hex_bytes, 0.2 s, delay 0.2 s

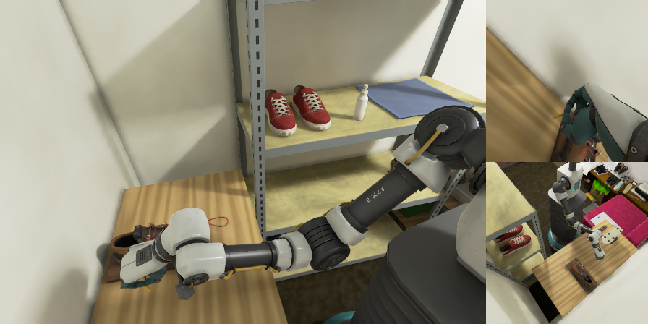R -269 573 283, -22 97 13, -94 -18 -27, 0, tips 18 38 107, 20 51 108, 6 44 68, -10 41 60, -22 41 55. Base. Camera 734, -4 62 78, 100 6 0

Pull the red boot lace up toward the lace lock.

6A97F880880F7BC8C8FFF800800800800800800800800800800800800800800800800800800
